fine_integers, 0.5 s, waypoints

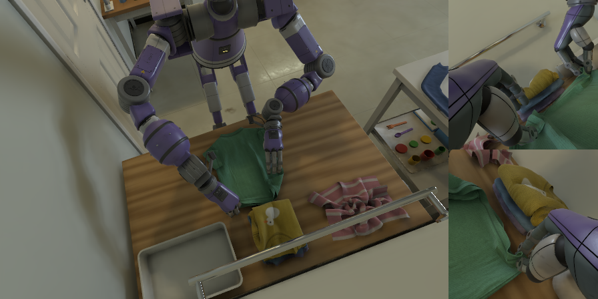R 676 -158 30, 4 3 -100, 79 61 5, 0, tips 16 49 121, 22 59 126, 3 54 124, -13 50 122. L 591 12 52, 66 -20 -72, -69 21 -69, 34, tips 15 -22 125, 21 -71 125, 4 -71 125, -12 -72 122. Base. Camera 943 -155 872, -50 3 -86, 25 96 -11
67632,-15805,2974,13697,27981,726,0,1636,4880,12058,2213,5915,12649,285,5364,12428,-1269,5000,12195,59075,1240,5224,-15300,20614,-8289,3398,1505,-2226,12460,2093,-7125,12514,404,-7121,12490,-1238,-7203,12158,0,0,0

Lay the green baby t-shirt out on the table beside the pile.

67634,-15816,2971,13704,27979,722,0,1938,6939,10948,1963,3651,11657,444,4620,12030,-1269,4995,12196,60408,2506,5615,-10908,27052,-6124,3263,1505,-2325,12410,2092,-7055,12612,404,-7113,12590,-1238,-7103,12158,5,2,1
